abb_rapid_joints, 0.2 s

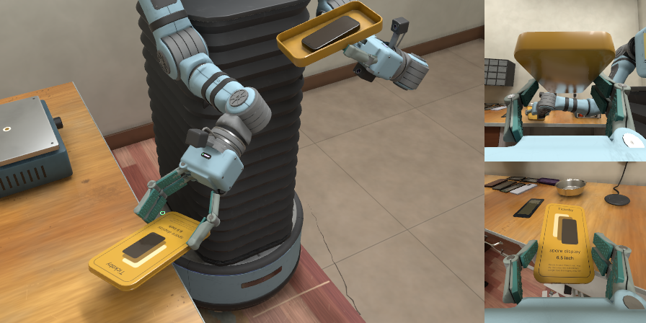R joints 26 -8 71 -68 -73 -103, 522 -342 63, 39 -81 -44, -91 -41 -5, 92. L joints 17 6 71 126 -95 94, 381 53 223, -4 -86 51, -100 8 4, 91. Torso joints 302. Camera 1048 -496 635, -68 36 -64, 47 88 0
T_ROB_R: MoveAbsJ [26.0,-8.3,70.9,-67.6,-73.0,-103.5], vmax, fine, tool0;
T_ROB_R: g_MoveTo 92.3;
T_ROB_L: MoveAbsJ [17.2,5.6,71.2,126.0,-94.8,94.0], vmax, fine, tool0;
T_ROB_L: g_MoveTo 91.3;
Set_torso [301.7];

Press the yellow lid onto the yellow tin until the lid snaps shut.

T_ROB_R: MoveAbsJ [19.1,-8.3,78.4,-71.0,-63.2,-103.0], vmax, fine, tool0;
T_ROB_R: g_MoveTo 74.2;
T_ROB_L: MoveAbsJ [17.1,5.6,71.4,126.1,-94.7,94.0], vmax, fine, tool0;
T_ROB_L: g_MoveTo 72.0;
